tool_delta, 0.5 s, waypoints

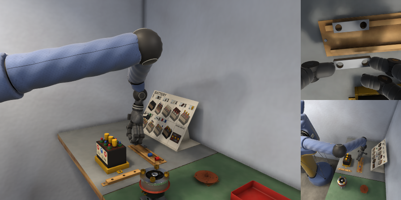R -93 504 1152, -16 98 -8, 42 0 -91, 47, tips 0 -37 161, 15 39 162, -15 27 158. Base. Camera 558, 0 23 97, 100 -1 0

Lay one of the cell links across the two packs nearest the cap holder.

R409558442500505498484t500510495i500488497m500498499 B500500500
